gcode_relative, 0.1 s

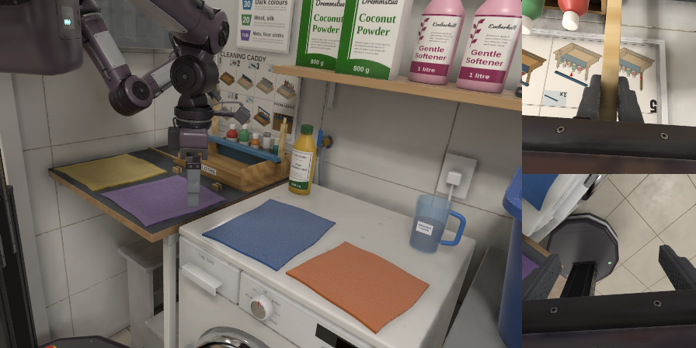R 385 -222 1044, 0 0 -100, 0 -100 0, 110. L 489 580 1088, 55 45 -70, -64 77 0, 17. Base. Camera 367 -879 1321, 21 91 -35, 98 -19 8

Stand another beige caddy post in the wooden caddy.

T2 G91 G1 X0.2 Y-0.6 Z-5.5 A0.0 B0.0 C0.0 S0.0
